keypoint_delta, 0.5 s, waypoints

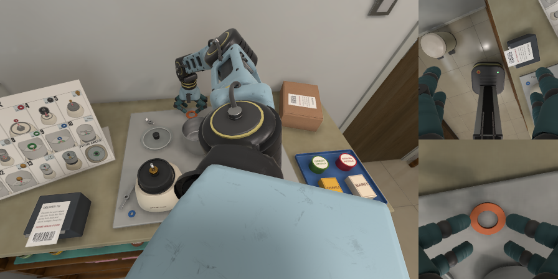R -76 614 660, 1 100 0, 100 -1 -4, 35, tips 19 -26 110, 19 26 110, -19 26 110, -19 -26 110. L -507 270 55, 0 100 0, 26 0 97, 112, tips 19 66 131, 19 -66 131, -19 -66 131, -19 66 131. Base. Head -75 51. Camera 651, 0 78 63, 100 0 0

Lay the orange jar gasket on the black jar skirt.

R501532498504499501495499501t500500500i500500500m500500500r500500500 L500500500 B500500500 E500500
